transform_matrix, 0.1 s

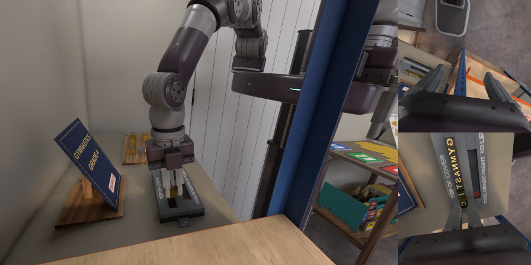R 484 3 911, -13 3 -99, -95 30 13, 17. L 269 209 1111, 0 0 -100, 0 100 0, 94. Base. Camera 672 307 1166, -60 -74 -30, -79 60 11
right matrix: -0.301 -0.945 -0.127 0.484 -0.954 0.299 0.031 0.003 0.009 0.131 -0.991 0.911; gripper: 0.017
left matrix: -1.000 0.000 0.003 0.269 0.000 1.000 0.001 0.209 -0.003 0.001 -1.000 1.111; gripper: 0.094
base: 0.000 0.000 0.000

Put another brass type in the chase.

right matrix: -0.301 -0.945 -0.126 0.485 -0.954 0.299 0.031 0.003 0.008 0.129 -0.992 0.906; gripper: 0.010
left matrix: -1.000 0.000 0.003 0.269 0.000 1.000 0.002 0.209 -0.003 0.002 -1.000 1.111
